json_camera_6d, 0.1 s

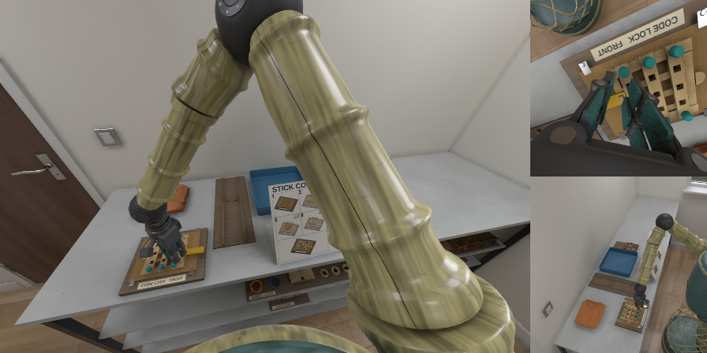R -309 265 611, 1 80 60, -88 -28 38, 22. Base. Camera 1501, 0 -80 -60
{"arm": {"position": [-0.309, 0.265, 0.611], "rotation": [-0.467, 0.535, -0.704, -0.884, -0.276, 0.376], "gripper": 0.022}, "base": [0.000, 0.000, 0.000]}

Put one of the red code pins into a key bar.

{"arm": {"position": [-0.290, 0.233, 0.616], "rotation": [-0.377, 0.559, -0.738, -0.926, -0.223, 0.304], "gripper": 0.022}, "base": [0.000, 0.000, 0.000]}
